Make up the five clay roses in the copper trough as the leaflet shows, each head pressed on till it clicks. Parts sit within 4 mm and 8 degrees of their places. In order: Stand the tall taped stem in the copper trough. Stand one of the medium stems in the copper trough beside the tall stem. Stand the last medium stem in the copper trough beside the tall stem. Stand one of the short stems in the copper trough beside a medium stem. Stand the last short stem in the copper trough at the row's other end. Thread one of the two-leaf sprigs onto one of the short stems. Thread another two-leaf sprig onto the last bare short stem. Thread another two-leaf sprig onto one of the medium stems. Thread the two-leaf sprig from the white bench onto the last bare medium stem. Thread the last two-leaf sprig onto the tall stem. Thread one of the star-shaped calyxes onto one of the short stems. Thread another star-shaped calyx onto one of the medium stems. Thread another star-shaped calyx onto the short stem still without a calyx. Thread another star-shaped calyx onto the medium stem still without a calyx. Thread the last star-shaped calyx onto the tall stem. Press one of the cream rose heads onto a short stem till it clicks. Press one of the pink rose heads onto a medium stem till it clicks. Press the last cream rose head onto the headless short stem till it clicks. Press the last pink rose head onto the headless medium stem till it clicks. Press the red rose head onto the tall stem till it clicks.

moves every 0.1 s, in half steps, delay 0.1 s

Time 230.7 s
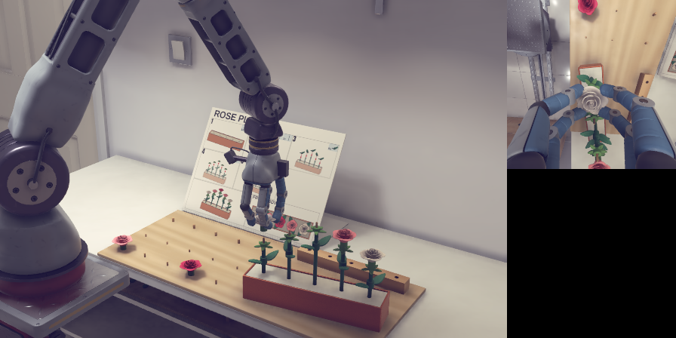C522 R508653562500600500549500587021t519482645i518520645m482516645r482484645e457515538

R500514500i503470485m503476489r503525488
R500510500i503470485m503476489r503525488
R501510498i503470485m503476489r503525488
R501512498i503470485m503476489r503525488
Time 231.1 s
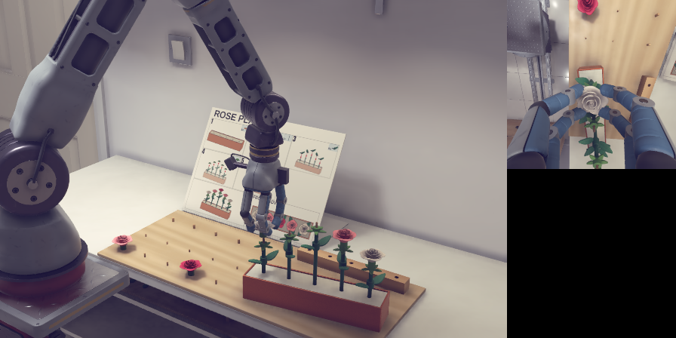C522 R508657562499600501549500587021t519482645i518520645m482516645r482484645e459516539

R500514500i503470485m503476489r503525488
R500512500i503470485m504476489r503525488
R500508500i503470485m504476489r504525488
R500504500i503470485m504476489r504525488
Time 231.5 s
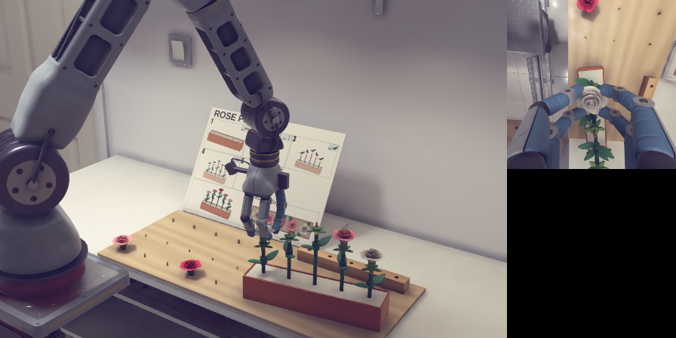C522 R508659562499600501549500587021t519482645i518520645m482516645r482484645e461517540

Ri504470485m504476489r504525488
Ri504470485m504476489r504525488
Ri504470485m504476490r504525489
Ri504470485m504476490r504525489
Ri504470485m504476489r504525488
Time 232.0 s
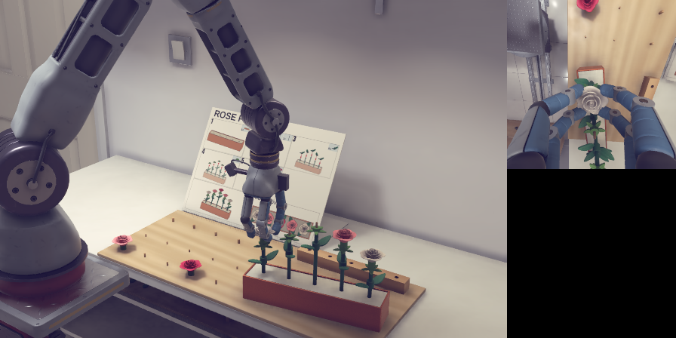C522 R508660562499600501549500587021t519482645i518520645m482516645r482484645e461518540

R500502500i504470485m504476489r504525488
R500504500i504470485m504476489r504525488
R500508500499500502500i504470485m504476489r504525488
R500512500i504470485m504476489r504525488
R500516500i504470484m504476489r504525488
R498518499i504470485m504476490r504524489
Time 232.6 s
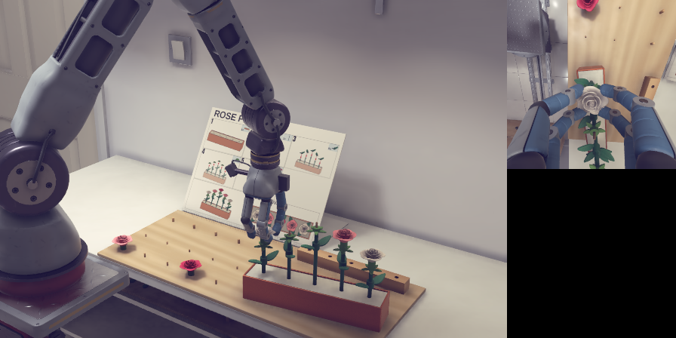C522 R508660562499600500549500587021t519483645i518520645m482516645r482484645e462518540

R498518499i504470486m504476490r504525489
Rt499519492i500472488m500473487r500526487
hold
R497512501
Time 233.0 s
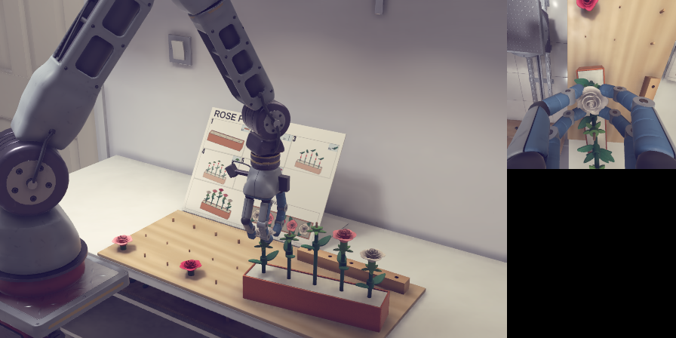C522 R509661562499600501548500587021t519483645i518520645m482516645r482484645e462518540

R497506501
R498500499
R498494499
R500492500
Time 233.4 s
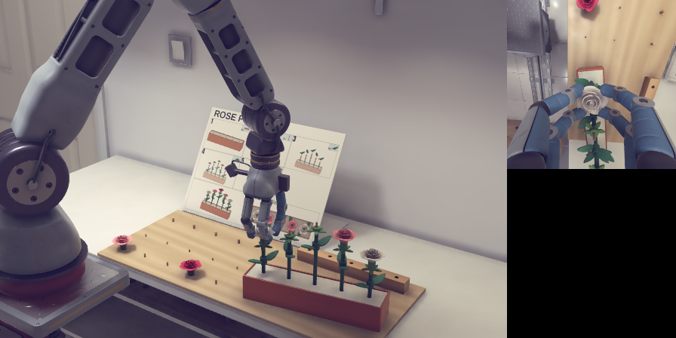C522 R508660562499600500548500587021t520483645i518520645m482515645r482485644e462518540

R500490500
R500492500
hold
hold
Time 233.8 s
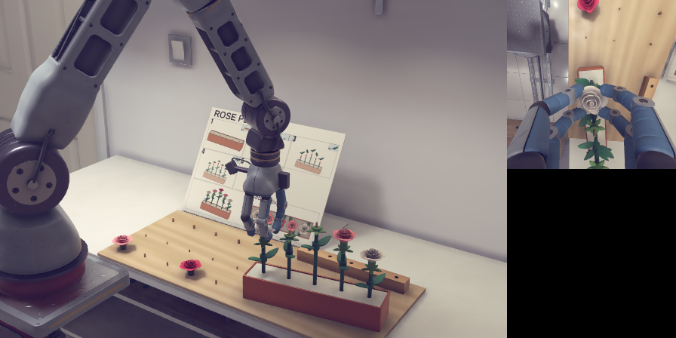C522 R508659562499600500548500587021t520483645i518520645m482515645r482484645e461517539

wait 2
R500504500t499510496i500484494m500486494r500514494
R500508500t500499500i500499500m500499500r500501500
R500508500i500501500m500501500r500500501
R500506500r500501500
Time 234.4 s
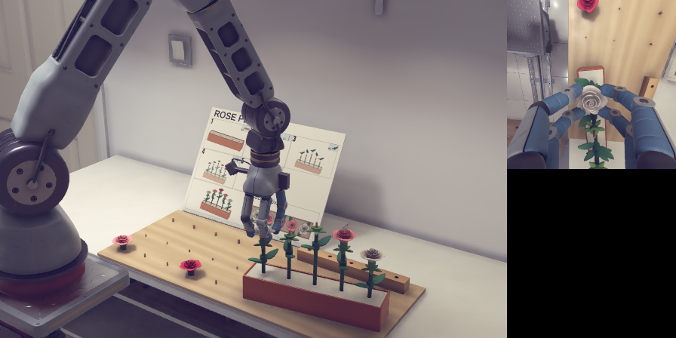C522 R508659562499600500549500587024t520481646i518521646m482516645r482483645e461518540

R500504500r500501500
R500504500r500501499
Rt499498500i500501500m500502500r500497500
Ri500502500
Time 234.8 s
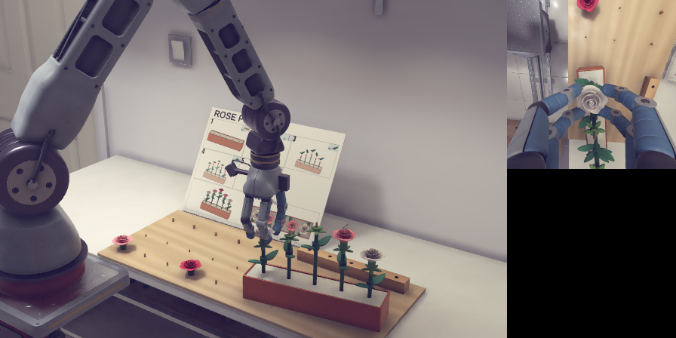C522 R508660562499600500549500587026t520480646i518523646m482518645r482483645e461518540

Rt499498500m500502500r500497500
Rt500499499
Rt500497499i500501500m500502500r500497499
Rt500498500i500500499r500499500
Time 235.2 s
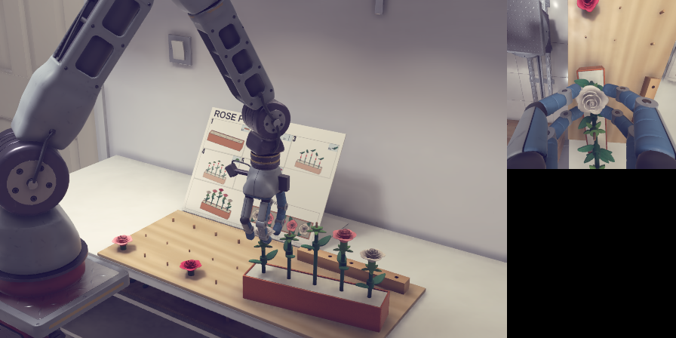C522 R508660562499600500549500587031t520478646i518524646m482520645r482480645e462518540

Ri500499500m500503501r500498501
Rt499497501i500502500m500505501r500495501
Rt499494501i500506501m500508501r500492501
hold
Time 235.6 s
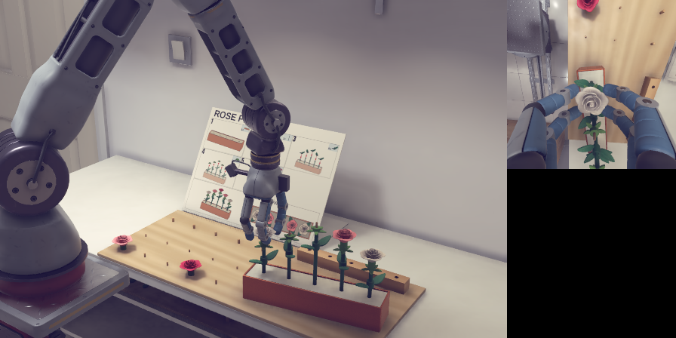C522 R508660562499600500549500587035t519474646i518525646m482524646r482476646e462518540

Rm500505501
R500498500m500503500
R500486500
R497470501
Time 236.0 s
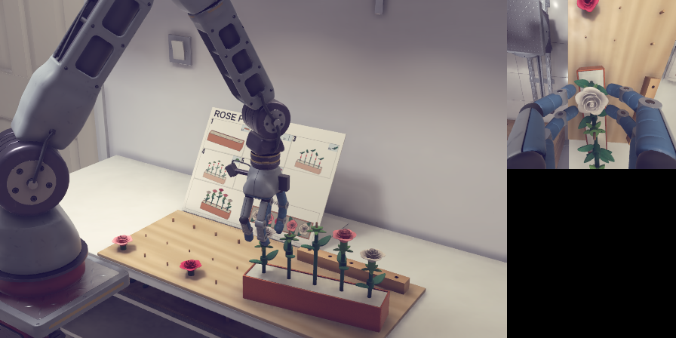C522 R508660562499600500549500587044t519470646i518530646m482530647r482470646e462518540

R494448504
R484438510
R467448520
R449472530500502500500
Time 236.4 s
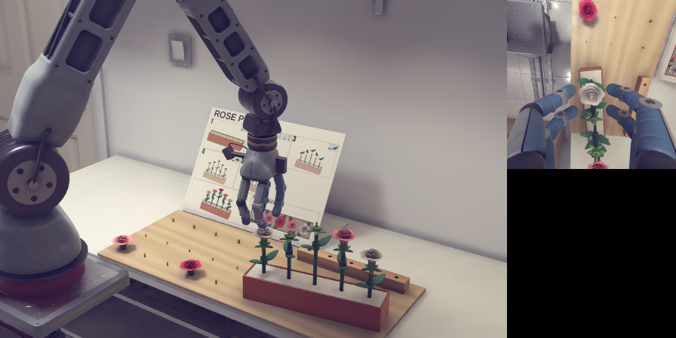C522 R507651563499600501549500587044t519470646i518530646m482531646r482470646e455513537

R433502540500504500500
R423524549500504500500
R416538554500504500500
R412540554
